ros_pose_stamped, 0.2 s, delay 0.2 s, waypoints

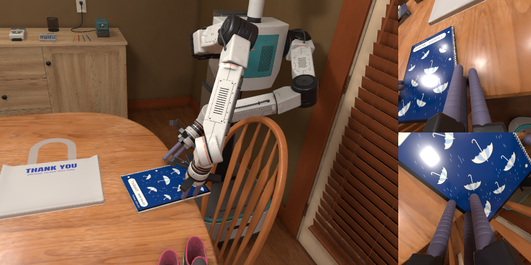R 561 -451 782, -36 -8 -93, -92 -11 36, 34. L 351 -468 781, 21 -78 -58, -97 -11 -21, 15. Camera 1391 -788 1534, -80 34 -50, 35 93 8
right_pose: {position: {x: 0.5614, y: -0.4512, z: 0.7820}, orientation: {x: 0.738, y: -0.648, z: -0.110, w: 0.151}}
right_gripper: {position: 0.0345}
left_pose: {position: {x: 0.3511, y: -0.4682, z: 0.7811}, orientation: {x: 0.632, y: -0.626, z: 0.395, w: 0.228}}
left_gripper: {position: 0.0151}

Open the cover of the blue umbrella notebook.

right_pose: {position: {x: 0.5522, y: -0.4476, z: 0.8220}, orientation: {x: 0.742, y: -0.643, z: -0.111, w: 0.155}}
right_gripper: {position: 0.0334}
left_pose: {position: {x: 0.3577, y: -0.4668, z: 0.7808}, orientation: {x: 0.637, y: -0.621, z: 0.398, w: 0.222}}
left_gripper: {position: 0.0158}
